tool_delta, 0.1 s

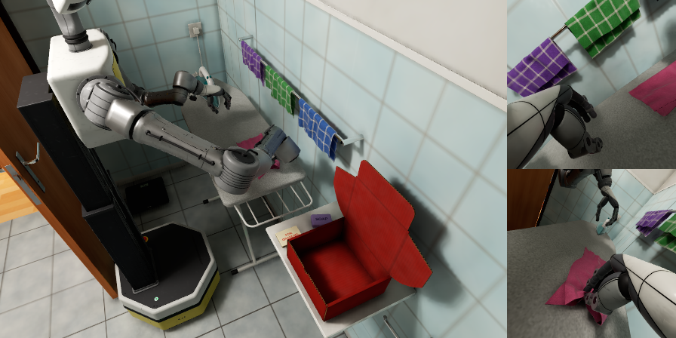R 10 951 994, -6 99 15, -38 -16 91, 0, tips 18 48 132, 25 61 135, 6 60 135, -11 56 132. L -199 859 1296, 19 98 8, -90 21 -38, 39, tips 14 -23 134, 25 -78 135, 6 -79 135, -11 -79 131. Base. Camera 999, -4 70 71, 100 6 0

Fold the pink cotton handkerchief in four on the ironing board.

R491474495498500500501t501514494i498489496m500495498r500501500 L500500500t500500500i500500500m500500500r500500500 B500500500
